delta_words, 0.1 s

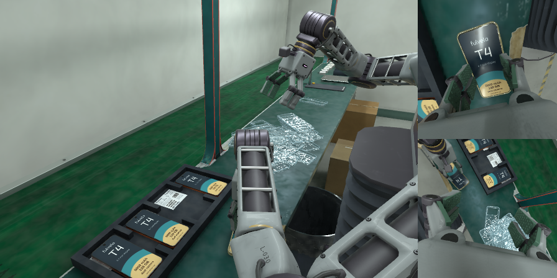R 197 269 833, -47 87 -16, -30 1 95, 104. L 92 524 590, 1 100 4, 96 0 -26, 60. Camera 565, -1 43 90, 100 2 0

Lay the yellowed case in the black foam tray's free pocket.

R right 1 up 1 near 1 tipaway 0 L right 1 up 4 near 3 tipaway 7 tipright 2 open 40
